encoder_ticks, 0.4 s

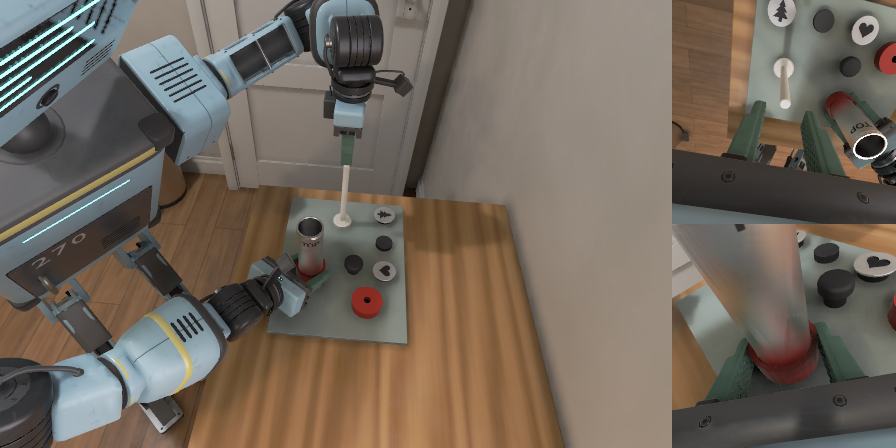R joints 123 -3 -117 92 -68 -2 -18, 412 255 30, -3 90 -43, 100 3 0, 58. L joints -3 103 60 118 -67 107 -105, 375 401 220, 1 -1 -100, 56 -83 1, 36. Torso joints 377. Base. Camera 727 -85 733, -38 51 -77, 77 64 4
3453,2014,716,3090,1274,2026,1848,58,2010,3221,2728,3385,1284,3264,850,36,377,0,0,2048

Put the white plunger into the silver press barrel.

3451,2014,717,3089,1273,2026,1848,45,2004,3213,2720,3395,1271,3258,854,36,377,0,0,2048
